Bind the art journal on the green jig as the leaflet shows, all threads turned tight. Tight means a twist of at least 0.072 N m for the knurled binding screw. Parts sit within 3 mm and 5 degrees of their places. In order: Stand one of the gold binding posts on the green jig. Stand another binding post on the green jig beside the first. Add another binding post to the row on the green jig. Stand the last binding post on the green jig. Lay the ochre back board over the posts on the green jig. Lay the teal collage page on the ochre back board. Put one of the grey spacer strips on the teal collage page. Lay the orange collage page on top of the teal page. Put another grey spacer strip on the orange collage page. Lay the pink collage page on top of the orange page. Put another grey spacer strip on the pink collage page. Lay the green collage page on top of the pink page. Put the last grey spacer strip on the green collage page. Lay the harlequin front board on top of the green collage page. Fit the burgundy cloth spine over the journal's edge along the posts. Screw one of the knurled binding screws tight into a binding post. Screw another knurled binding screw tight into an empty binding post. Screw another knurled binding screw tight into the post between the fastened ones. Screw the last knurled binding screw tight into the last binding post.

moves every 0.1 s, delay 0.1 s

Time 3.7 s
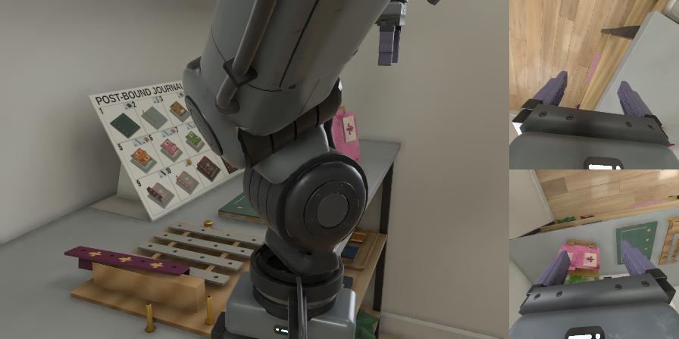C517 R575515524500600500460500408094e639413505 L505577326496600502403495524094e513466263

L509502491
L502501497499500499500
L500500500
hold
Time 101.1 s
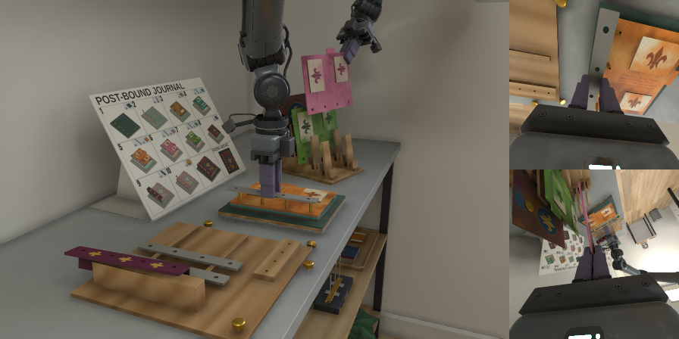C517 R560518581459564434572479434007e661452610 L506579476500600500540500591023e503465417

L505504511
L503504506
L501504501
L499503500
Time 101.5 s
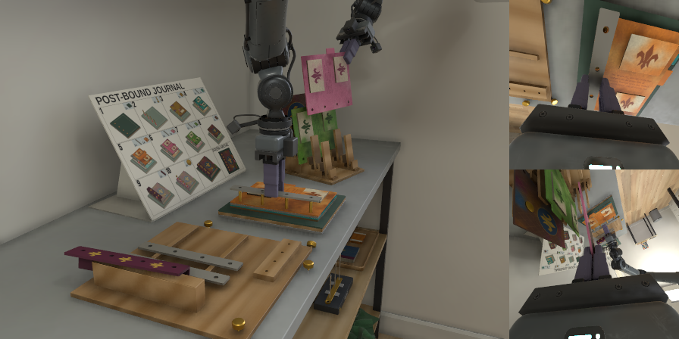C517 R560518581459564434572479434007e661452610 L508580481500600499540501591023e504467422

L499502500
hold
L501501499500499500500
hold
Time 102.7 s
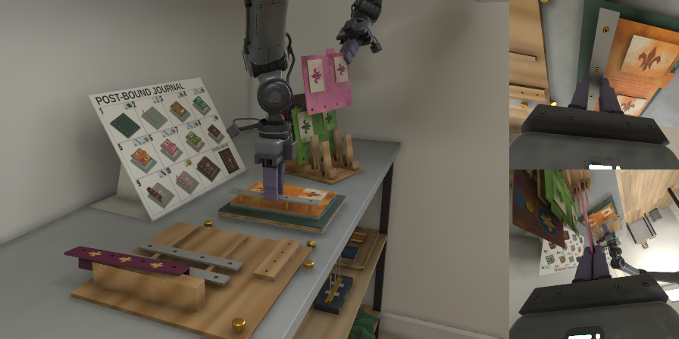C517 R560518581459564434572479434007e661452610 L508582481500600499540501592023e504468423

L500509500
L500508500
L500506500
L500503500
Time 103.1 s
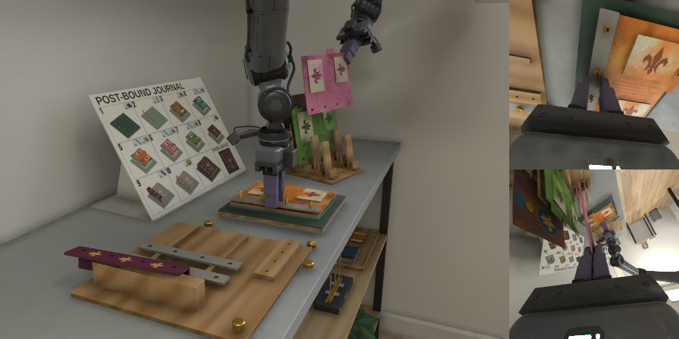C517 R560518581459564434572479434007e661452610 L508586481500600499540501592023e505470424

hold
L500501499500500499500
hold
L500501500500500499513
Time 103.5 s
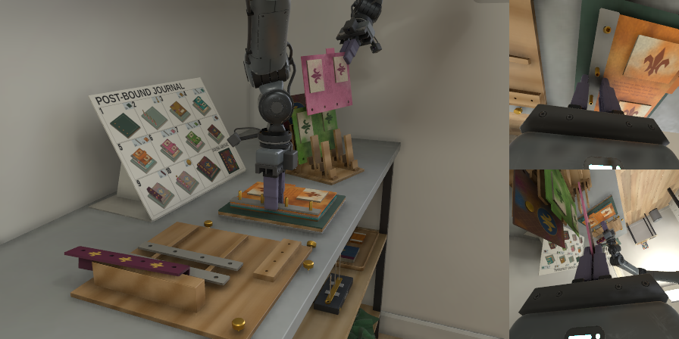C517 R560518581459564434572479434007e661452610 L508587481500600500540501592023e505470424

hold
L500501500499500499500
hold
hold
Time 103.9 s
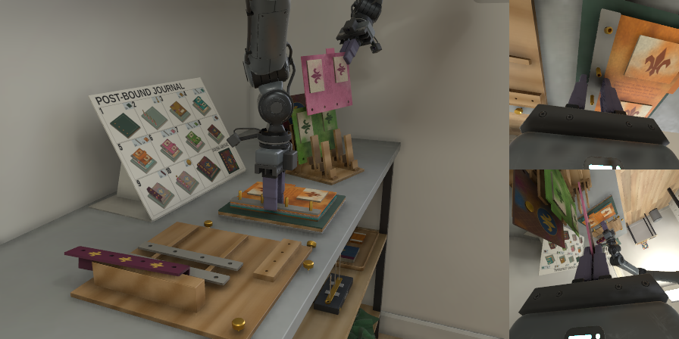C517 R560518581459564434572479434007e661452610 L507587480500600499540501592034e505470424

hold
R500500499499500500500
R499501494496502498500
R498502487491504494500
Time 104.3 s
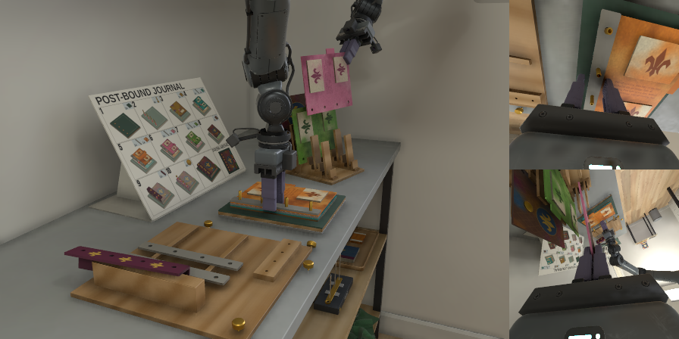C517 R560518581459563434572477434007e661452610 L508587481500600499540501592035e505470424

R496504475484507488500
R493506463477509483500 L501500501
R492508455473510479500 L501497500
R490510452471511477500 L501491499
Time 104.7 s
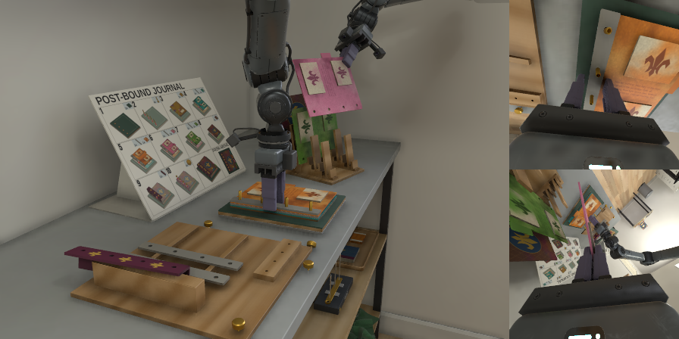C517 R557520568463551422556446437007e658462609 L508587481501600499540501592036e505470424

R486513452472512480500 L499481495
R483518453475514483500 L500472489
R479523455479517488500 L500466478
R474527456482519492500 L500465467
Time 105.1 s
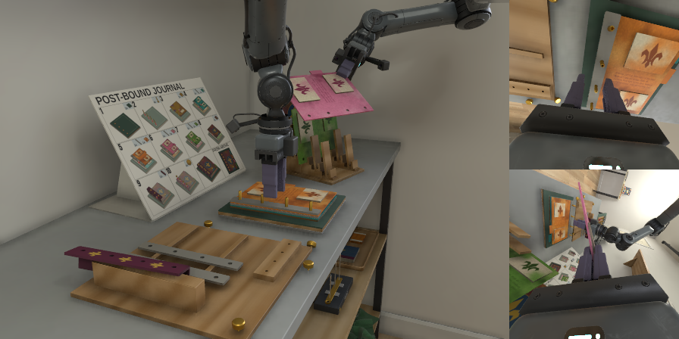C517 R551527546459529414524412459007e654483603 L508577477500600499540501592036e503466420

R472529457483520495500 L501472458500500500500
R472530458483521496500 L501482457e503483454
R474531460483521497500 L501492466e504488466
R477531462483520498500 L500498479501501500500e504494479
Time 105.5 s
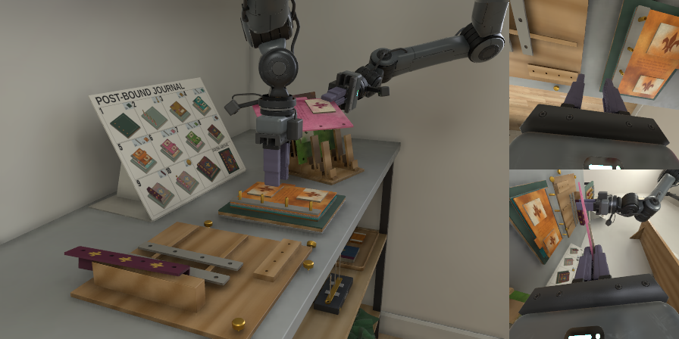C517 R539540527436511424506402480007e656504585 L508566460500600500540500592036e503457400

R486533465486521500500 L500500490
R497536468491524501500
R510539474496525502500
R517539479500523503500
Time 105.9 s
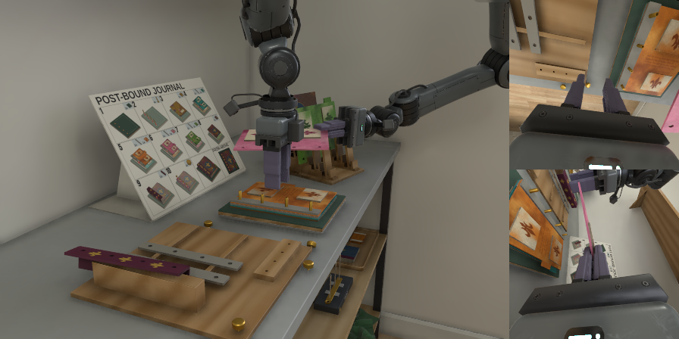C517 R535555512414499449502400498007e662519558 L508566456500600500541500591036e504455394

R515536483502518502500
R509530486502512502500
R502521491
R499513495501501500500
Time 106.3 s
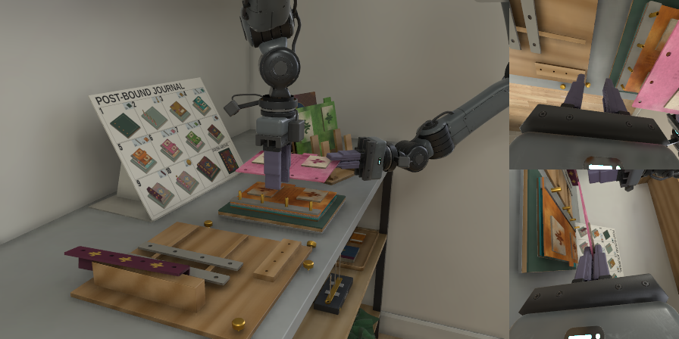C517 R540570505404496471505400496007e667522537 L508566456500600500541500591036e504455395

R499506498
hold
hold
hold
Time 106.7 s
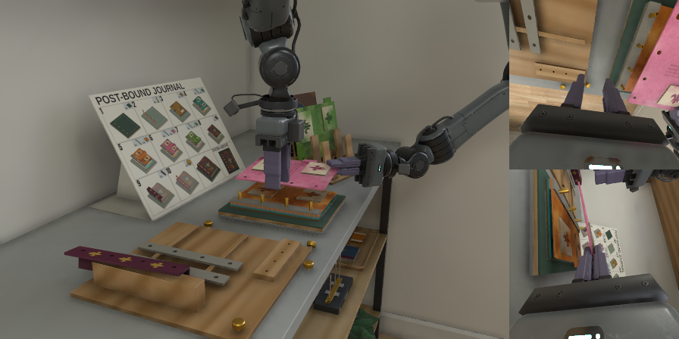C517 R540572504404497471504400496007e666523535 L508566456500600500541500591036e504455395

hold
R498502497
R496505493
R493507490501501500500
R493509489
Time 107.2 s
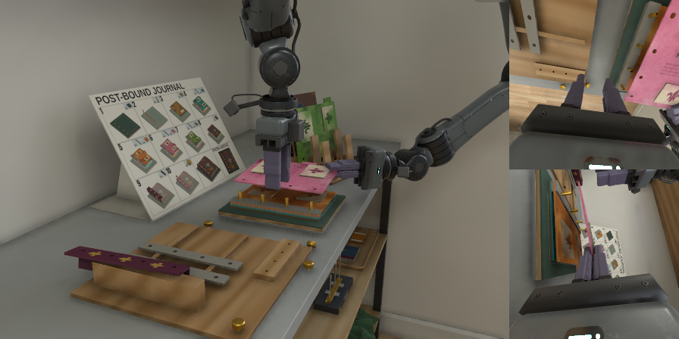C517 R538574501404497472504400495007e663524533 L508566456500600500541500591036e504455395

R496508492
R498505497
hold
R500501500
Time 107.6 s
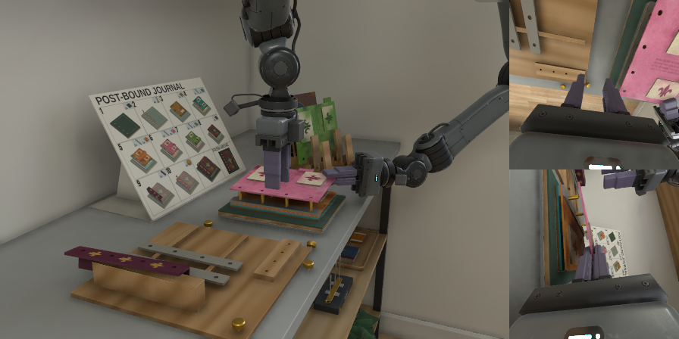C517 R537576499404498472504400495007e661525531 L508566456500600500541500591036e504455395

hold
hold
hold
R500501500
R500503500499499500500
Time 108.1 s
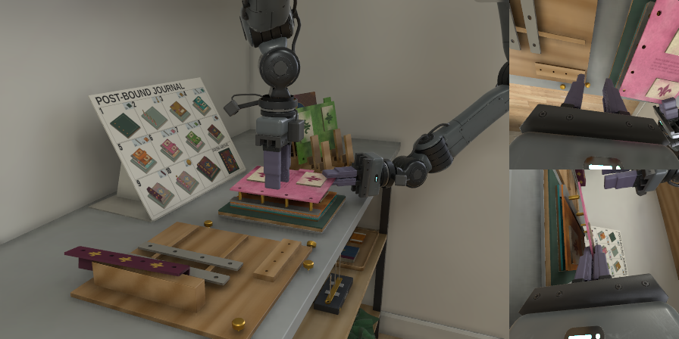C517 R537577499404498472504400495007e661525532 L508566456500600500541500591036e504455395

R500503500
R500502500
R500502499
R501501499
